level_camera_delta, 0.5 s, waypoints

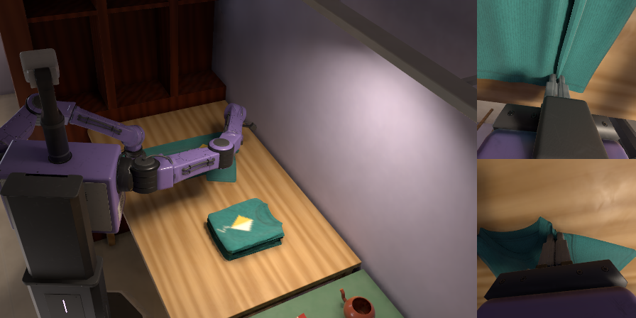R 75 1324 1617, 0 100 0, 45 0 -89, 6. L -313 1324 1428, 0 100 0, 46 0 -89, 5. Base. Camera 2119, 5 64 77, 100 -8 0

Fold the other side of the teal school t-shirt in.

R495479512500500500501 L494479511500500500502 B500500500
